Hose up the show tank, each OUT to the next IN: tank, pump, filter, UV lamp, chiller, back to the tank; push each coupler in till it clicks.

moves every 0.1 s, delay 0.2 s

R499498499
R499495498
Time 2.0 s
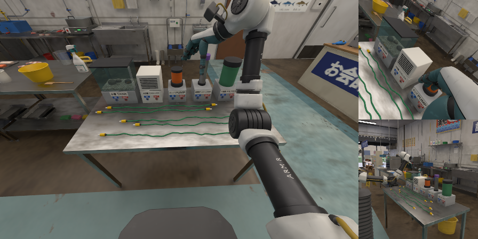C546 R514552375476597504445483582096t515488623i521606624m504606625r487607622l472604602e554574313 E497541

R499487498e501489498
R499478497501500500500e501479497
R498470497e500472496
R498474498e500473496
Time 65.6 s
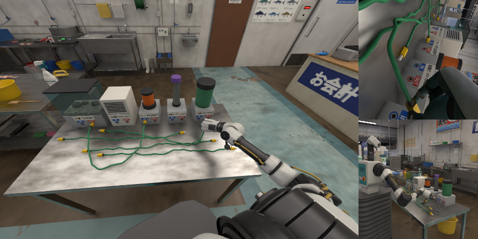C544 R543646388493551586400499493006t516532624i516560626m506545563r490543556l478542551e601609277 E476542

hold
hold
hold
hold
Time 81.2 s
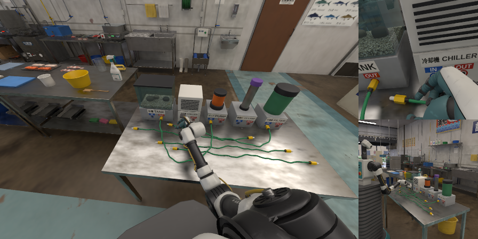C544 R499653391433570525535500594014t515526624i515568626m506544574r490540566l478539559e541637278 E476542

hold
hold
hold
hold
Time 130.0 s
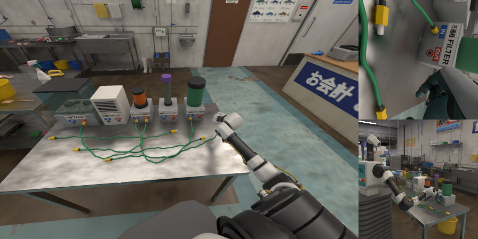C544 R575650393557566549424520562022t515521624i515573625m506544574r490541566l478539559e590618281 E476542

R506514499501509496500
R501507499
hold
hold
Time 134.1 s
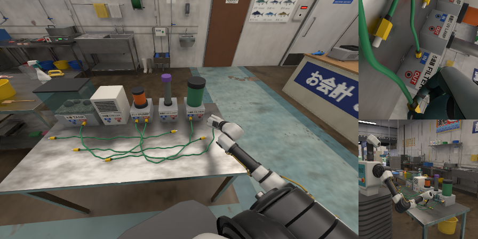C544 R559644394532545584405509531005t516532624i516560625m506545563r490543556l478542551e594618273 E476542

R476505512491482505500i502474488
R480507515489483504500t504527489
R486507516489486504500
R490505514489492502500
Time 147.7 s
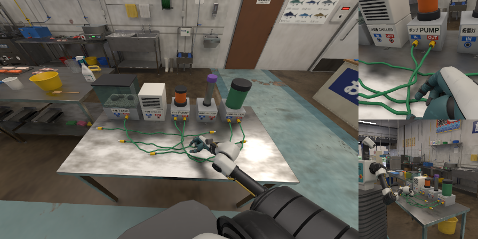C544 R520653347431573500499500600014t515526624i515568625m506544574r490540566l479539559e597619254 E476542

B516541515
B512532512
B509522508
B505512504
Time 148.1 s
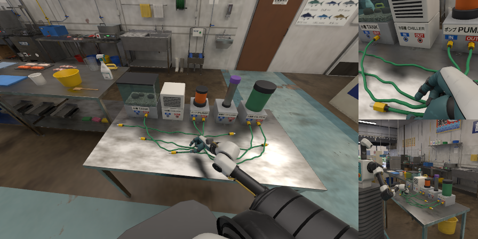C544 R521653347432573500499500600014t515526624i515568625m506544574r490540566l479539559e597619254 E476542

hold
hold
hold
hold
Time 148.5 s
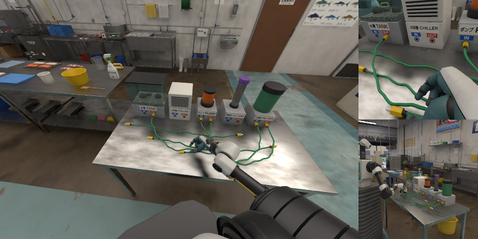C544 R521653347432573500499500600014t515526624i515568625m506544574r490540566l479539559e599619254 E476542

hold
hold
hold
hold
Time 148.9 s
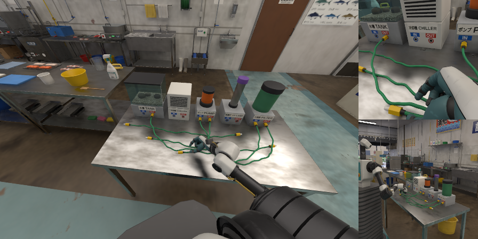C544 R520653347432573500499500600014t515526624i515568625m506544574r490540566l479539559e597619254 E476542

hold
hold
hold
R489500501t500505500i500496500
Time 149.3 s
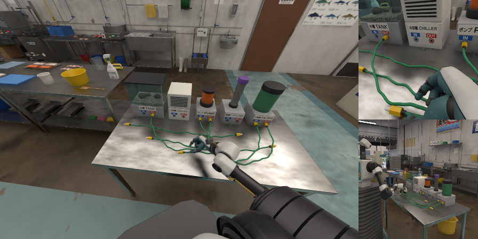C544 R520653347431573500499500600014t515526624i515568625m506544574r490540566l479539559e597619254 E476542

R480501502500499499500
R474505502i500496500
R474511502500498499500t499504500i500495500
R478518502t499504500
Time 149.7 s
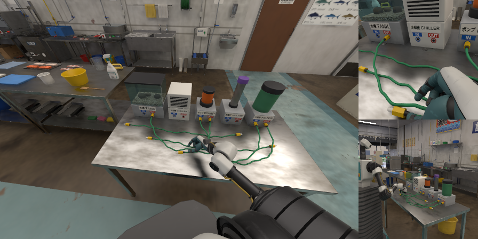C544 R516654347432573499499500600010t515529624i515565625m506544574r490540566l479539559e590625253 E476542

R484522502t500501500i500499500
R491520501t501507498i501493498m500500499r500500499l500500499
R496514499t501500500i500499500m500500501r500499500l500499500
R499507495t501508498i501492498m500500499r500500499l500500499
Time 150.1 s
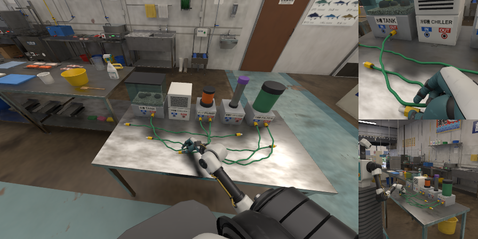C544 R508660348432573498497500600004t515533624i515561625m506544574r490540566l479539559e573635250 E476542

R500502492t501511496i502489496m500500497r500500497l500500498
R500500489i502489496
R499500489l501500498
R499500493498500499500t500503499i501495498l501500500
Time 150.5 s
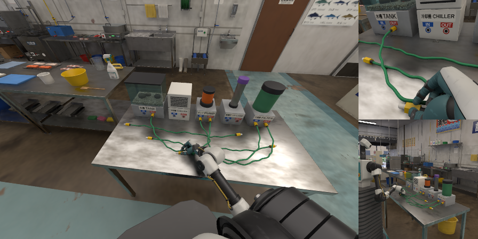C544 R507664346432573498497500600000t516538623i516557625m506544573r490540565l479539558e571636248 E476542

R500501496497500499500t498492502i499506501m500500502r500500502l500500502
R500501499496500500500t498486503i498512502l500500502
R499501500495500500500t498485503i498513502m500500502r500500502l500500502
R499504500t499491501i498511501m500500502r500500502
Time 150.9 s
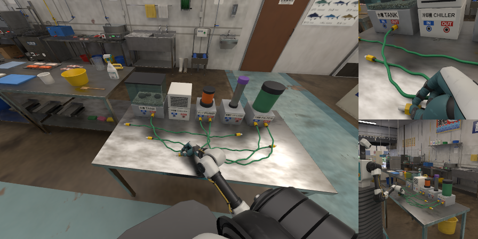C544 R507664344433574497497501600000t516538623i517557624m507544572r490540564l479539558e571636246 E476542

R499506500i500503500
R499507500
R499505500
Ri499499500
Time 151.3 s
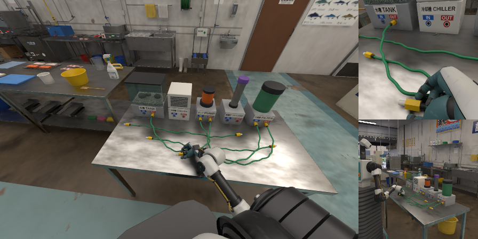C544 R507666344432574494497505600015t515526625i515569626m507544574r490540566l479539559e571636247 E476542

R499504499
Rt500506500i499501500
hold
hold
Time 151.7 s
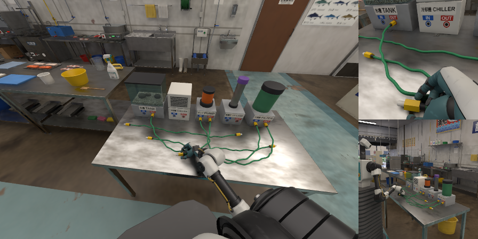C544 R507666344432573495497504600014t515526625i516567625m507544574r490540566l479539559e571636247 E476542

Rt500505500
Rt500505500
Rt500505500
Rt500501500
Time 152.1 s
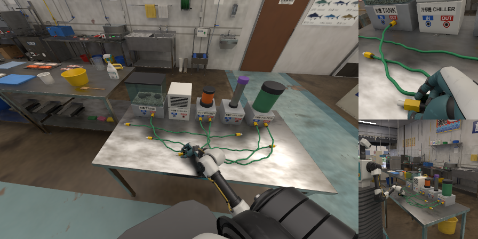C544 R507666344432573495497504600007t515533625i516568625m507544574r490540566l479539559e571636247 E476542

Rt501509497i501492498m500500499r500500499l500500499
Rt502517493i502483495m500500497r500500497l500500497
Rt503522491i503477493
Rm500500497r500500497
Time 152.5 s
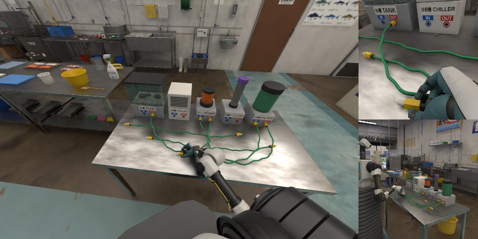C544 R507666344432573495497504600004t515536624i516567625m507544574r490540566l479539559e571636247 E476542

Rt501520492m500500497r500500497l501501498
Rm500500497r500500497l501501498
Rm500500497r500500497l501501498
Rm500500497r500500497l500500498
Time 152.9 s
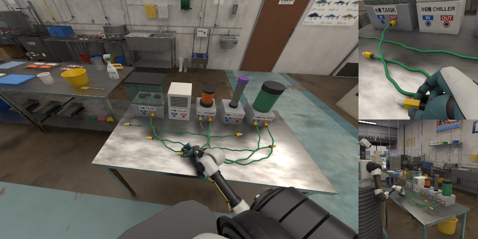C544 R507666344432573495497504600002t516537624i517565625m507544569r490540561l479540555e571636247 E476542

Rl500500498
R499501499t501513495i501485495m500500501r499500500l501500500
R499499500500500500500t499497499i499497499m500500505r500500502l501498503
Rt499487500i498505500m500500506r500501505l500499506
R499498499t499486500i499507500m500500506
R501491499t500488501i499507501m500500502r500501503
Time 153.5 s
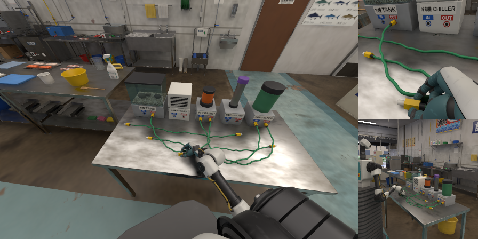C544 R507666344432573495497504600004t516536624i516565625m507544569r490540560l479540554e571636247 E476542

R506484500t500495501i499506501m499500502r500500502
R515479501499500499500t500499500r500500502
R521480500i500499500
R521484500r500500501
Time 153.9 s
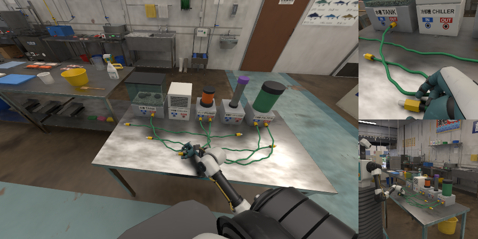C544 R509663344432573495497504600021t515521625i515572626m506544574r490541564l479539559e574635248 E476542

R517490499
R509495499
hold
hold
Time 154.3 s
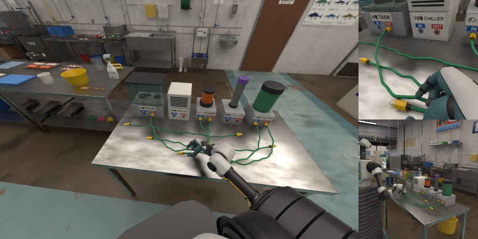C544 R517657344433574494497505600020t515522624i515572626m506543575r490541566l479539559e590625252 E476542

hold
hold
hold
hold
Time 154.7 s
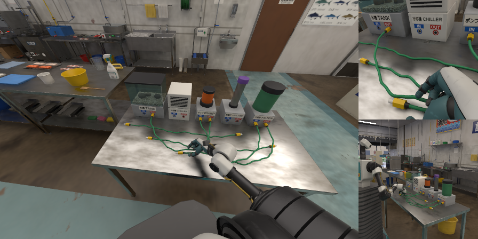C544 R518657344433574494497505600020t515522624i515572626m506543575r490541566l479539559e592623252 E476542

R499499501
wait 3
R492500502t500511500i501487500
R484501504501500499500
R479503505503500498500t500510500i500493499
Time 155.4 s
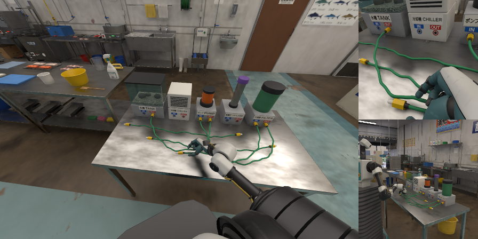C544 R518657344433574494497505600020t515522624i515572626m506543575r490541566l479539559e592623252 E476542

R478505504503500498500t500503500i500496499
R481510504503500498500t500498500
R485514503t501503498i501493498m500500499r500500499
R491514502501500499500t500502500i500499500r500499500
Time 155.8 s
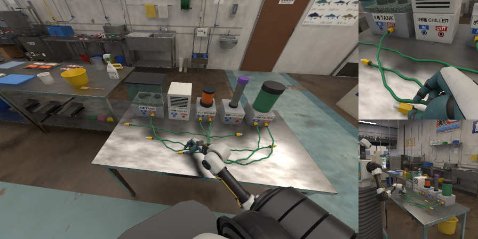C544 R511659346434575496497502600004t515533624i516560625m506544575r490541566l479539559e578633250 E476542

R496510501t500507498i500495498m500500499r500500499
R498505500t501514496i502489496m501500497r500500497l500500497
Ri502489496
R499502495t500506499i500495499m500500497r500500497
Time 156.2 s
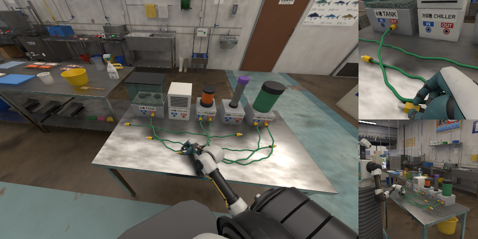C544 R507664347435576498497500600000t515536623i516556624m506544574r490540566l479539559e569637249 E476542

R499502491t500502500i500498500m500500497r500501498l500501498
R500503489t499501500i500497499
R500503489t499502499i501495498
R500502492498500500500t499498500i500499499m500500501r499500501l501499501
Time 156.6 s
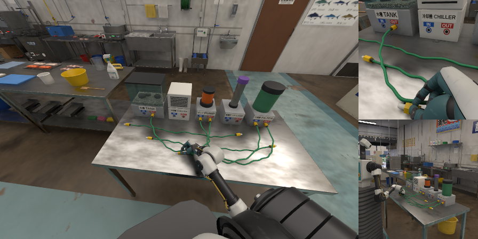C544 R507664346435576498497499600000t517540623i516555624m506544570r491541562l478540556e568637247 E476542

R500502496497500500500t498491501i499506500m500500502r499500502l500500502
R500501498495500499500t498486502i498511501m500501503l500500502
R499501499495500499500t498487502i498512502m500500502r500500502l500500502
R499503500i499509501m500500502r500500502
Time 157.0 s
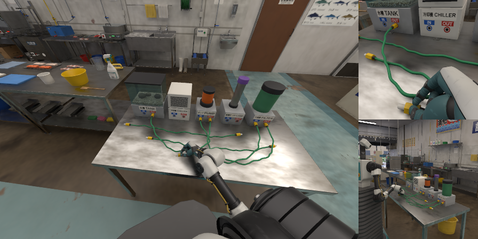C544 R507664343435576497497502600000t516536623i516558624m507544571r490541563l478540557e569636246 E476542

R499507500t500498500i500503500l500500501
R499507500m500500502r500500502l500500501
R499505500i500499500r500499501
R499504500r500499501
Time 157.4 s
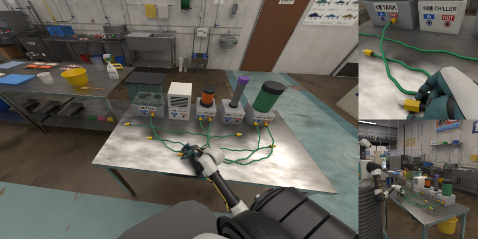C544 R507666343435576494497505600014t515526624i515568625m507544573r490541565l478540558e568637246 E476542

Rl501499501
hold
Rt500504500i499497500
Ri499497500
Rt500504500i500496500
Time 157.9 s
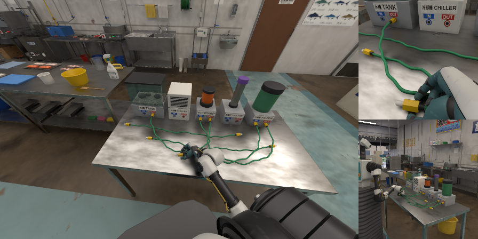C544 R507667344435576495497504600013t515527624i516566625m507544574r490540566l479539560e568637247 E476542

R499503498t500504500i500495500
Ri500498500
Rt500504499i500495499
Rt501513496i502485495m500500497r500500497l500500498
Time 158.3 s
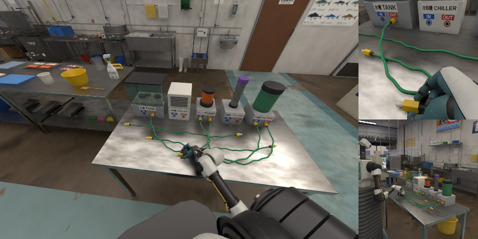C544 R507667344435576495497504600008t515531624i516564626m507544574r490540566l479539560e568637247 E476542

Rt502521493i503477492l501500497
Rt502522492i503477491m500500497r500500497
Rm500500497r500500497l501501497
Rm500500497r500500497
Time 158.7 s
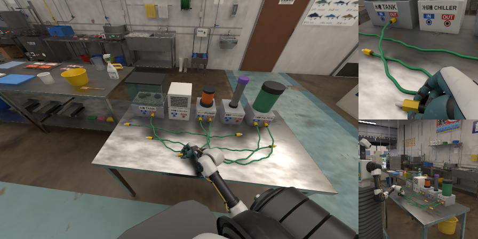C544 R507667344435576495497504600005t515532624i515561625m507544572r490540564l479539557e568637246 E476542

Rm500500497r500500497l500500498
Rm500500497r500500497l500500498
hold
R500498500499500502500m500500497r500501497l500501498
R502489502499500507500
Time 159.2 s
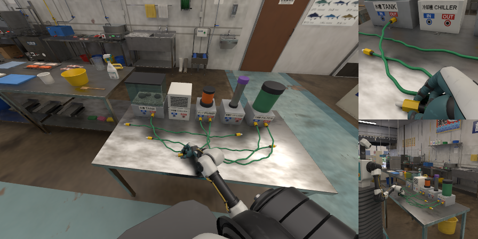C544 R507667344435576494497505600005t515532624i515561625m507544567r490540559l479540554e568637247 E476542

R506480508500502512500m500500497l500501498
R512475515500506514500t502516495i502486496r500501499
R517476518501511512500t501510497i501491498m500501498r500501499l500501499
R519479519501516509500r500501499l500501499
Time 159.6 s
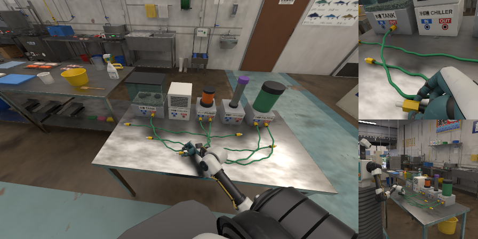C544 R509662346427568495498505600005t514532624i515561625m507544564r490541557l478541552e576634249 E476542

R521483519502519507500r500501499
R522486520502520505500t501510497r500502499
R525488521502521503500t501511497i502489497
R527490522501521502500t501514496i502487496
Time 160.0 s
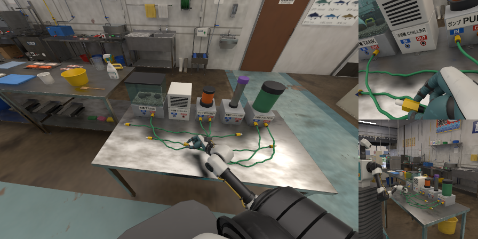C544 R517654354420558514520504598006t515532624i515562625m507545562r490542556l478542551e584629250 E476542

R529492522501521502500t502516495i503485495
R529492522501521501500t502518494i503483494
R531494521501521500500t502520493i503481493
R532495520501521500500t502522491i503479491
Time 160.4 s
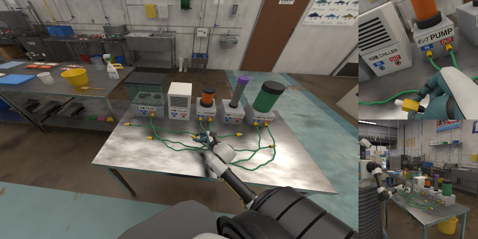C544 R530650365427555540550504586006t515532624i516561625m507545562r490543556l478542551e586628251 E476542

R533496519501521500500t502519493i503483493
R534496518501522500500t501512496i502489496
R534498517500521499500t499510497i501492498
R534499516500521499500t499512496i501491497
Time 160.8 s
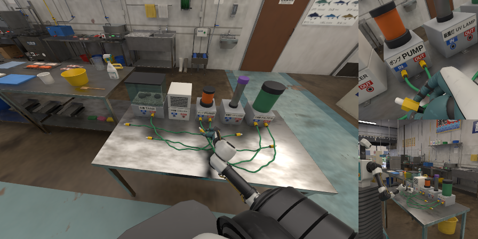C544 R543648373440555558571503571005t516532624i516560625m507545562r490543556l478542551e587627254 E476542

R535500516499521498500t499515495i502489496
R535501515499521498500t499517495i503486495
R535502514498521498500t499519494i503484494
R533504513497520498500t499516495i502486496
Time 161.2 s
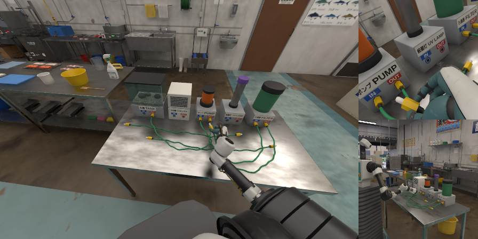C544 R560649381463556574590502544006t517532624i516561625m507545562r490543556l478542551e585628261 E476542

R532504512497520498500t499514496i501488497
R532505512496521498500t500511497i501490497
R530506512495520499500
R528507512494520499500t502514496i502488496
